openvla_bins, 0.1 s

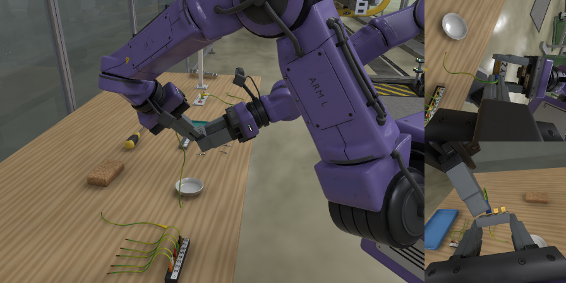R -21 -6 800, -90 42 10, -12 -45 88, 49. L -45 -20 767, 56 48 67, 76 -61 -21, 4. Camera 563, 0 -90 -44

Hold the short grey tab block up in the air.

128 128 128 128 128 128 107 128 127 129 123 131 129 0
